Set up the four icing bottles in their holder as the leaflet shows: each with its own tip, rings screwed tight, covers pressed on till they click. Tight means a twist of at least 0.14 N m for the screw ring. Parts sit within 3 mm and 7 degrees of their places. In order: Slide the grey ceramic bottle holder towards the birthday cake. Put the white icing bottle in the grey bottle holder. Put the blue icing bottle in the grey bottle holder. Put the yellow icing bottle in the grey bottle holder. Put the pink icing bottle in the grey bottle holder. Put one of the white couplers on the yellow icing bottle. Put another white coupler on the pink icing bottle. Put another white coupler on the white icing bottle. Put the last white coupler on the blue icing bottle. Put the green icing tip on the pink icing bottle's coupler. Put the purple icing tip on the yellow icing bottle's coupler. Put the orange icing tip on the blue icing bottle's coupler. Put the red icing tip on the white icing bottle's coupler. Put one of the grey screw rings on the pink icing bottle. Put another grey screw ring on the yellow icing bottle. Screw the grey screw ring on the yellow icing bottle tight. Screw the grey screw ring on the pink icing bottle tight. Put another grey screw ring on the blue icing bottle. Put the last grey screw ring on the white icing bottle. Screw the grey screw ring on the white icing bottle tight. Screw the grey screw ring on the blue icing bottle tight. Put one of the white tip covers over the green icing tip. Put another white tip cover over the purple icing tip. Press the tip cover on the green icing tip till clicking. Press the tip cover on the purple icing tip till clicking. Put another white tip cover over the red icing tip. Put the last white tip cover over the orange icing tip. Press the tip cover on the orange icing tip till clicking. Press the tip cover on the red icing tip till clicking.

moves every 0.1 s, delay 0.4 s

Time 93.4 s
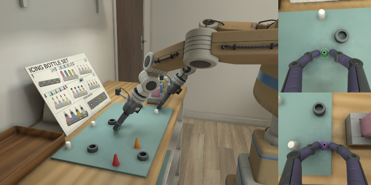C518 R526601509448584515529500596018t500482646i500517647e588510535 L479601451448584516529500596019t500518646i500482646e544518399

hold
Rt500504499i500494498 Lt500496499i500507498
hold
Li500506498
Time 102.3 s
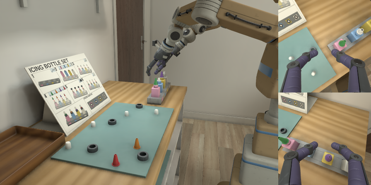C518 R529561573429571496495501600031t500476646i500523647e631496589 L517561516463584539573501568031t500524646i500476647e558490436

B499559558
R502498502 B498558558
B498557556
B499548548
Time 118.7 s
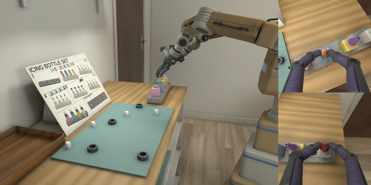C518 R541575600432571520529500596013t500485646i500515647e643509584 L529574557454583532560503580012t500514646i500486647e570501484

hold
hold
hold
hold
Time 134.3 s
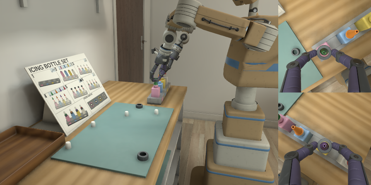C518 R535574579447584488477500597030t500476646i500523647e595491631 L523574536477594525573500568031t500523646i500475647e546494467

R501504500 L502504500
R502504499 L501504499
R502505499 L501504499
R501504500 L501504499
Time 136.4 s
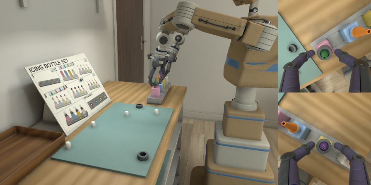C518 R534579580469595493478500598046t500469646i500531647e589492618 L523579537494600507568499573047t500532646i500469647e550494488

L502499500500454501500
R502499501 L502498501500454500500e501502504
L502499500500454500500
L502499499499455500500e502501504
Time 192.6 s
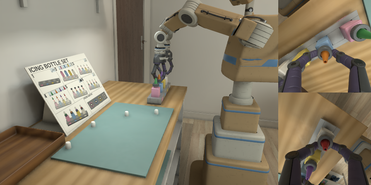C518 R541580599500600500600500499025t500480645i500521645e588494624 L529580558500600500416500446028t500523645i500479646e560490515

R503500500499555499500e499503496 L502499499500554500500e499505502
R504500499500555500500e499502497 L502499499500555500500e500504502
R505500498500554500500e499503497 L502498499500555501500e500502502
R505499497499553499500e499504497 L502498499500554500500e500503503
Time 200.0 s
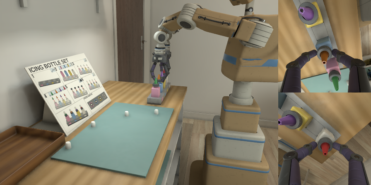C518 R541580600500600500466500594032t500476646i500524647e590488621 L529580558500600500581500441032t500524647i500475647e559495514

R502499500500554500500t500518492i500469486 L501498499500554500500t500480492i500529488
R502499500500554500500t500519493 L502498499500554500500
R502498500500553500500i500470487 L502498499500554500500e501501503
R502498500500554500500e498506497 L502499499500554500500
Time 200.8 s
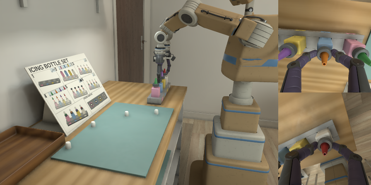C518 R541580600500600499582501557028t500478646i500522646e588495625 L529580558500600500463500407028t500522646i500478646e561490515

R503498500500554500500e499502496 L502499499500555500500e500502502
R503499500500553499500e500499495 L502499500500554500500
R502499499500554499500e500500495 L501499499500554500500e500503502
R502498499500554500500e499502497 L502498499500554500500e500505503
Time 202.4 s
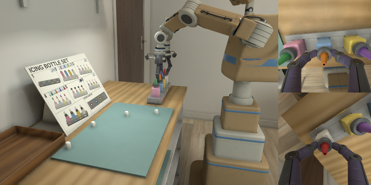C518 R541580600500600500412500453028t500478646i500522646e588495623 L529580558500600500550501587028t500522646i500478646e561490515

hold
R502498499500498500500t500515495i500477492 L501498499500497500500t500485494i500522492
R502498499500495500500t500505499i500492498 L501499499500495500500t500495498i500508498
R502499500500489500500t500499500i500501500 L502499500500490500500t500501500i500499500
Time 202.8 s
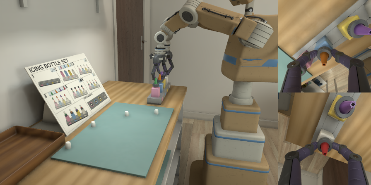C518 R541580600500600500400500491028t500478646i500522646e588496625 L529580558500600500580500560028t500522646i500478646e561488515

R502499500500482500500t500497500i500503500 L502498500500482500500t500503500i500497500
R502499500500467500500t500496500i500504500 L502499499500467499500t500504500i500496500
R502499500500454501500e502490494 L502499498500453500500
R502498500500449501500 L501499499500449500500
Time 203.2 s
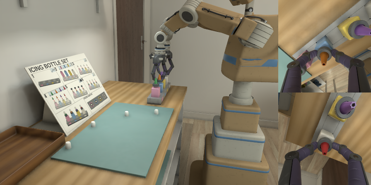C518 R541580600500600500402500482030t500477646i500523647e588496624 L529580558499600500574500567030t500523646i500476646e561489515

R502498500500447500500t500499500 L501499499500447500500t500501500
R501499500500447500500t500499500 L502499499500446500500t500501500
R502499500500447500500e500498495 L502499499500447500500
R502498500500447500500 L502499499500448500500e500506504
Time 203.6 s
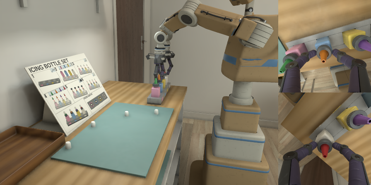C518 R541580600500600500430500428037t500473646i500527647e589491623 L529580558500600500522500598038t500527646i500473647e560492514

R501498500500447500500e499502498 L502499499500447500500e502501505
R502499500500448500500e498506500 L502499499499447500500
R502499500500448500500e499504499 L502499500500447500500e501502504
R501499500500446500500 L502499499500447500500e501500502
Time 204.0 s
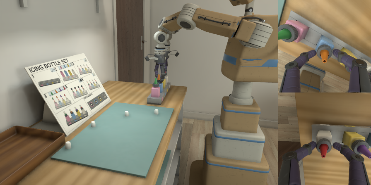C518 R541580600500600500504500400039t500472646i500527647e590488622 L529580558500600500444500583039t500528646i500472647e558496514

R501498499500446500500e499502497 L502498498500447500500e502500503
R502498499500448501500e498505500 L502499499500447500500e501502503
R502499500500447501500e499504500 L502499500500447500500e501501503
R502499500500447500500e499503498 L502498500500448500500
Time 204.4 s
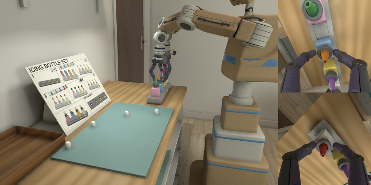C518 R541580600500600500567500426039t500472646i500527647e590488622 L529580559500600500404500527039t500528646i500472647e558496514

R502499500500446500500e499503497 L502498499500446500500e500503502
R501499500500448500500 L502499498500447500500e501500502
R501499500500447500500e499502497 L501499498500447500500e501501503
R502498500500447500500e498504500 L502499499500447500500e502502503
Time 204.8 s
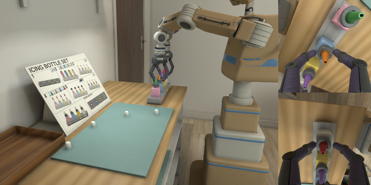C518 R541580600500600500600500497039t500472646i500527647e589489622 L529580558500600500414500450039t500528646i500472647e559496514

R502499500500447501500e499503500 L502499500500447500500e500503502
R502499500500446501500e499503499 L502499500500446500500e500503502
R501498500500447500500e499503498 L502499499500447500500e500502502
R501498500500448500500 L501498498500447500500e501501502
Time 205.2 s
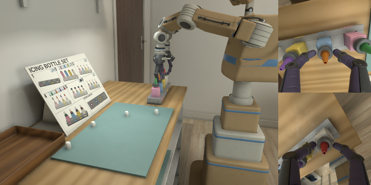C518 R541580600500600500572500570039t500472646i500527647e589489622 L529580558500600500476500403039t500528646i500472647e559496514

R502499499500451500500e500500497 L501498499500451500500
R502499500500469500500 L502499499500469501500e500502501
hold
R502499500500498500500
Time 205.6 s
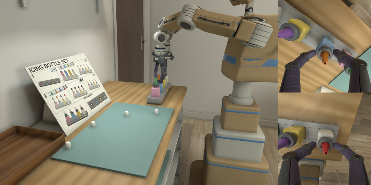C518 R541580600500600500499500600039t500472646i500527647e590488622 L529580558500600500554500416039t500528646i500472647e559496514

hold
R502498500500501500500t500505500i500495500 Lt500495500i500505500
R501498500500503500500 L502499499500502500500
R501499499500504500500t500506500i500495500 L502499499500504500500t500495500i500505500
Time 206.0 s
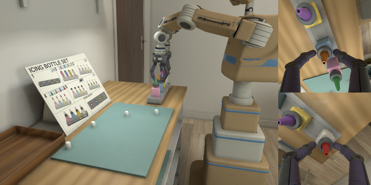C518 R541580600500600500463500593039t500472646i500528647e590488622 L529580558500600500581500441039t500528646i500472647e558496514

R502499499500507500500t500506500i500499500 L502498499500507500500t500499500i500501500
R502499500500513500500t500507498i500489497 L502498499500513500500t500493498i500511497
R502499500500529500500t500513495i500477492 L501499500500528500500t500486495i500522492
R502499500500545500500t500518492i500468486 L501499500500542500500t500480492i500529487
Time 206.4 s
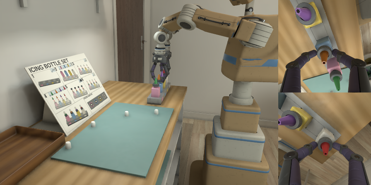C518 R541580600500600500466500594032t500476646i500525647e590488622 L529580558500600500579500439032t500524646i500476647e559496514

R501499500500550500500 L502498500500548500500i500527488
R502499500500553500500t500519492i500469487 L502498499500550500500t500480492i500528488
R502499500501553500500 L501498499500549500500
R502499500501552500500 L502499499500549500500e501500502
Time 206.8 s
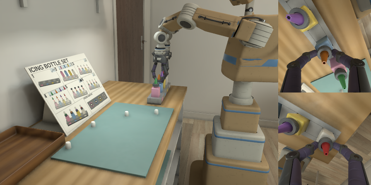C518 R541580600500600500507500600028t500479646i500523647e589491623 L529580558500600500549500413028t500523646i500478646e559494515

R503499499500552500500e499503498 L502498499500550500500
R502499500500553500500 L502498499500551500500e500503502
R502498500500552500500e499502496 L502499500500550500500
R502499500500552500500e500500496 L501499499500549499500e500503503
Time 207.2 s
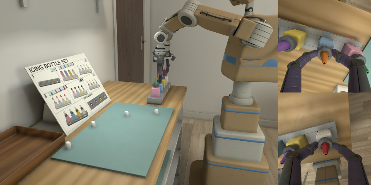C518 R541580600500600500569500572028t500479646i500523646e588495624 L529580558500600500486499401028t500522646i500478646e560491515

R503499500500553500500e499501495 L502498499500549500500
R503499499500552500500e499502496 L502499500500549500500e500504502
R503499499500553500500e499503496 L502499499500550500500e499506502
R502499500500553499500e499503496 L501499499500550500500
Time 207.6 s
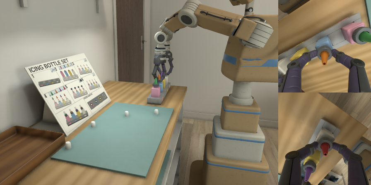C518 R541580600500600500600500500028t500479646i500523646e588495624 L529580558500600500421500439028t500522645i500478646e560491515

R502499500499552499500e499502496 L501498499500549500500e501501503
R502499499500551500500 L502498499500548500500e499505502
R502499499500540500500e499503496 L502499499500538500500
R503499499500529500500 L502499499500528500500e500504502
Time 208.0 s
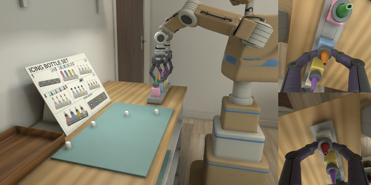C518 R541580600499600500570501429027t500479646i500523646e588495624 L529581558500600500400500509028t500522645i500478646e561490515

R503499499500524500500e500500498 L502498499500524500500
R502499499499522500500 L501499499500522500500
R502499499499522500500 L501499499500522500500e500503502
R501499500500522500500e499503497 L502498499500522500500
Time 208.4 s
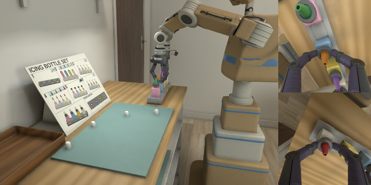C518 R541580600500600501506501400027t500479646i500523646e588495624 L529581558500600500428500570028t500522645i500478646e560491515

R501499500500522500500e500499497 L502499499500521500500
R502499499500523500500 L502499500501522501500e499503500
R502499499500522500500e500501499 L502498500501523500500
R502499500500500500500 L501499499500500500500
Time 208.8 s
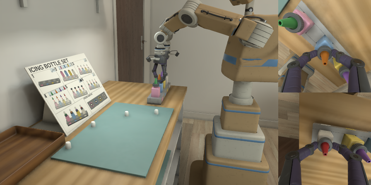C518 R541580600500600500477500403027t500478646i500523646e588495624 L529581558500600500452501588028t500522645i500478646e560491515

hold
hold
hold
hold
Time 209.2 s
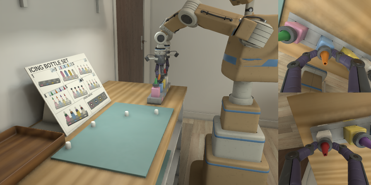C518 R541581600500600500449501414028t500478646i500523646e588494623 L529581558500600500479500598028t500522645i500478646e560491515

R502499499500501500500 L502498499500501500500
R501499499500509500500 L502498499500509500500
R502499500500515500500 L502499499500515500500
R502499500500511501500 L502499500500511500500
R502499500500504501500
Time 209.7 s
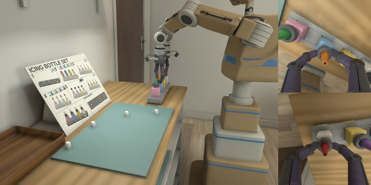C518 R541581600500600501456501410028t500478646i500523646e588494623 L529581558500600500471500596028t500522645i500478646e560491515

hold
hold
R502499499500509500500
R502499499500517500500e500499496
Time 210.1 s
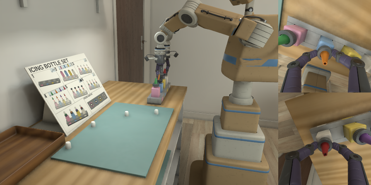C518 R541581600500600501443501418028t500479646i500523646e588495624 L529581558500600499485501599028t500522645i500478646e561490515

R502499500500520500500
R501499500500520500500
R501499500500521500500e499504498
R502499500500521501500e500499498
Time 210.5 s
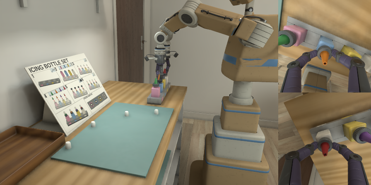C518 R541581600500600501436501423027t500478646i500523646e588495624 L529581558500600499484501599028t500522645i500478646e561490515

R502499500500521501500
R502499500500520500500
R502499500500520500500
R502499500500493500500 L502499499500500500500
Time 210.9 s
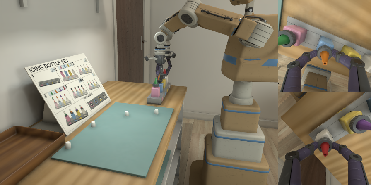C518 R541581600500600501413501450027t500479646i500523646e588495623 L529581558500600499484501599028t500522645i500478646e561490515

hold
hold
hold
hold
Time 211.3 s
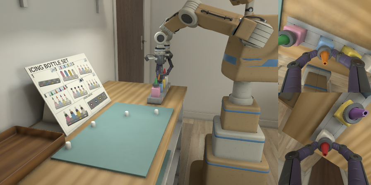C518 R541581600500600501405501469027t500479646i500523646e588496623 L529581558500600499484501599028t500522645i500478646e561490515

R502499499500509501500
R502499499500516501500e500499498
R502499500500511500500
R502498500500504500500
hold
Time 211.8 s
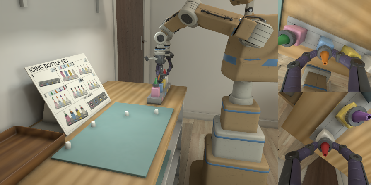C518 R541581600500600501408501460028t500478646i500523646e588496624 L529581558500600499484501599028t500522645i500478646e561490515

hold
Rt500515495i500477492 L501498500t500485495i500521492
Rt500505499i500492498 Lt500495498i500508498
Rt500499500i500501500 L502498499t500501500i500499500
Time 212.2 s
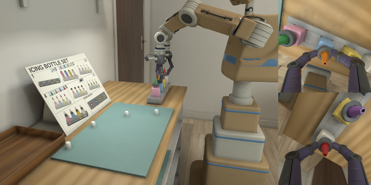C518 R541581600500600501404500473027t500479646i500523646e588495624 L529581558500600499484501599028t500522645i500478646e561490515

R502498500t500497500i500503500 L502498499t500503500i500498500
Rt500495500i500505500 Lt500505500i500496500
R502496500500500500500t500488499i500511499 L501497499t500510500i500490500
R502486500500496500500t500491500i500508500 L501492499e500502501
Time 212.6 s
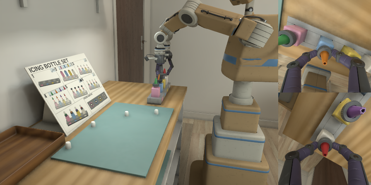C518 R541580600500600501404500473030t500477646i500524647e588495624 L529580558500600499484501599031t500524646i500476646e561490515

R502477500500489500500 L501486499i500494500e501500501
R504477501500474500500i500501500 L499481498500501501500i500498500
R506483501500459500500 L495479497500502502500
R506488502500452500500e506483499 L488482496499503504500
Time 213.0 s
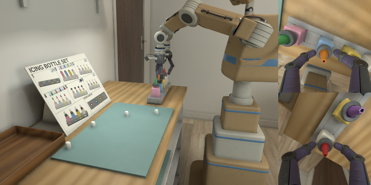C518 R541578600500600501404500471049t500467646i500533647e588493624 L529579558500600500485500599048t500533646i500468646e561490515

R505491503500452500500e506484498 L482488495499504506500
R505491503500451500500 L480492494499505507500
R505492502500452500500 L480494493499505507500e498506501
R505493502500451500500 L480494493500505507500e496508500
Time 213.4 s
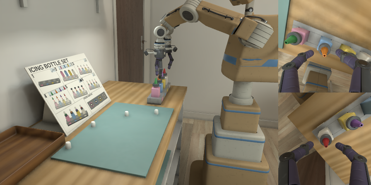C518 R542571600499600501433500426051t500466646i500534647e591485624 L526571558497600499487500599052t500534646i500466646e562486515

R505493502500452500500e504494500 L480495493500505507500e496507499
R506493502500452500500e502498503 L480495493500505508500e496505499
R505493502500451500500e501497502 L480495494500505508500e497505498
R504493502500451500500e501497500 L480495494500505508500e496506498
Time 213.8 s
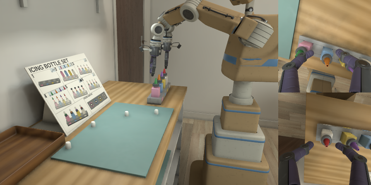C518 R544568602499600500502500400051t500466646i500534647e594478625 L516569555487599499495500600052t500534646i500466646e562487514

R505494502501451500500e501499500 L480495493500505507500
R504494502501450500500e500500499 L479494492500505507500
R503494502501452499500e500499497 L479494493501505508500
R502493503502451499500e500499495 L480494493501505508500e495506493
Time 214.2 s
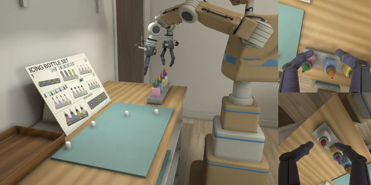C518 R546565603499600499575500434051t500466646i500534647e596476626 L505567553475597501504500600052t500534646i500466646e560488513

R501494503503450500500e500500494 L480495493501505507500
R498494504504451501500e499500494 L479495493501505507500
R494495505506452502500e499499492 L479494493501505508500
R481497507511455507500e496504489 L480495493501505508500e494509492
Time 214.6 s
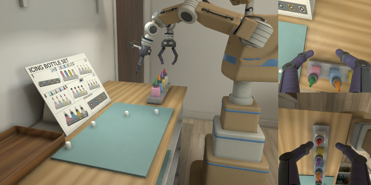C518 R546563604500600501600500502051t500466646i500534647e597475626 L495565550465594504511500599052t500534646i500466646e558489509

R468498511516459513500e495508490 L480495493501505507500
R461499513517462519500e495509502 L480495493502505507500
R459499515516463522500e497508516 L480494494502505507500
R464500515512469521500 L484495495501504506500
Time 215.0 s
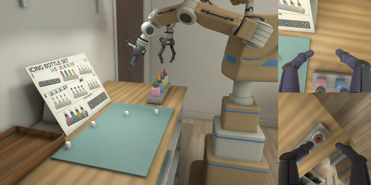C518 R541561607492599509579501561051t500466646i500534647e597474623 L486563548456590508518500598052t500534646i500466646e556490505

R472500512507477518500 L488496496501503505500
R486499506503487511500e500506518 L494498497501502503500e496509497
R496498502
hold
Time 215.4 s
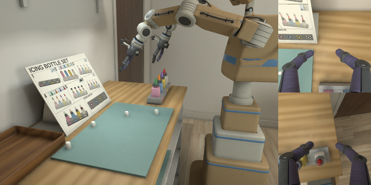C518 R523561613458589518537499593051t500466646i500534647e596477628 L476561546449585513525500597052t500534646i500466646e555492502

hold
hold
hold
L502498499 B500502500
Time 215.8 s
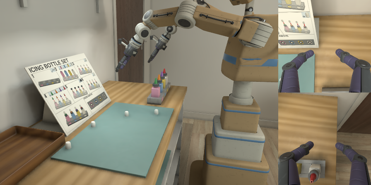C518 R519561615448584515526500596051t500466646i500534647e596477632 L474561545448584514527500596052t500534646i500466646e554493500

B500507500
B500514499
B499523499
B499531499
B500537499
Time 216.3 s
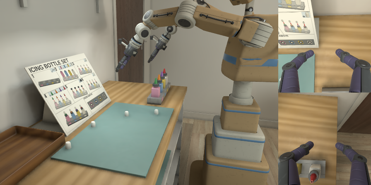C518 R519561614448584514527500596051t500466646i500534647e596477631 L474561544447584514527500596052t500534646i500466646e553493499

B499544498
B499549498
B499555498
B499561498
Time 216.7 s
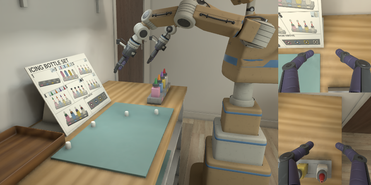C518 R516561604448584515527500596051t500466646i500534647e593477619 L471561534447584515527500596052t500534646i500466646e550493487

B499565498
B499567498
B499570498
L502499499 B499571497
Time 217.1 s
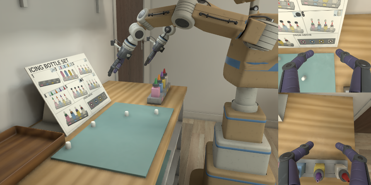C518 R511561583448584515527500596051t500466646i500534647e588477596 L466561514448584515528500596052t500534646i500466646e544493464

B499571497
B498570498
B498569498
B499568497
